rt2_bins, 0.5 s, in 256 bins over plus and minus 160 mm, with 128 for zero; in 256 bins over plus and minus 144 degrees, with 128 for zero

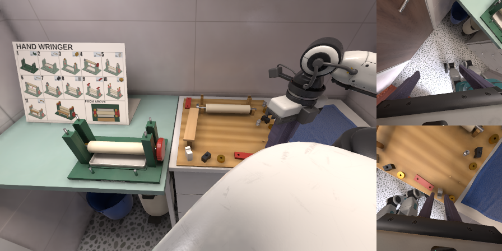R 159 -483 953, -1 0 -100, -47 -88 0, 32. L 335 286 1177, 0 0 -100, 0 -100 0, 128. Base. Head -48 42. Camera 126 -62 1333, 50 -55 -67, -74 -67 0

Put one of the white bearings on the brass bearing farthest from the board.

0 128 128 126 128 128 128 191 128 128 128 128 128 128 0 128 128 128 128 128
